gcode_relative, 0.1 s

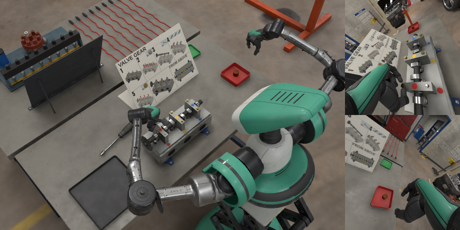R 472 -399 251, 0 0 -100, 97 -25 0, 23, tips 15 21 125, 15 73 125, 6 44 74, -10 40 66, -21 39 59. L 487 197 154, -1 1 -100, -52 85 1, 8, tips 17 -31 107, 18 -63 108, 6 -43 73, -10 -41 63, -22 -40 57. Base. Camera -263 698 1404, 47 -38 -80, -65 -76 -2

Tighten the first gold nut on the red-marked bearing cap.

T1 G91 G1 X0.0 Y0.0 Z0.0 A0.0 B0.0 C0.0 S22.6
T2 G91 G1 X-0.7 Y0.9 Z-0.3 A0.1 B0.3 C10.3 S7.5
T2 M100 (middle) 0.0 0.3 1.6
